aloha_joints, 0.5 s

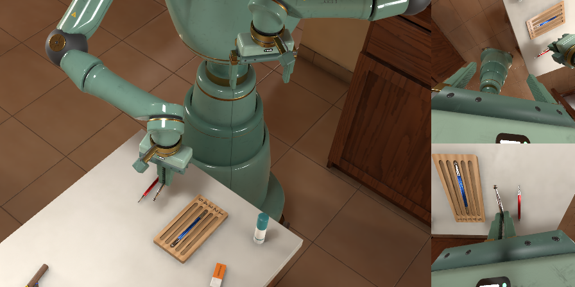R joints 38 42 -56 98 85 -106 115, 414 -246 881, -1 0 -100, -59 -81 0, 6. L joints 94 9 -90 106 126 -109 132, 348 -27 1110, 0 0 -100, 0 -100 0, 110. Torso joints 435. Camera 1335 -397 2125, -62 18 -77, 21 98 6
[1.643, 0.161, -1.576, 1.853, 2.194, -1.901, 2.305, 1.00, 0.662, 0.730, -0.972, 1.713, 1.486, -1.854, 2.002, 0.06, 0.435]

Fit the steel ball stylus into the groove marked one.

[1.642, 0.161, -1.575, 1.853, 2.194, -1.901, 2.304, 1.00, 0.858, 0.398, -0.970, 1.179, 1.411, -1.798, 1.983, 0.00, 0.435]
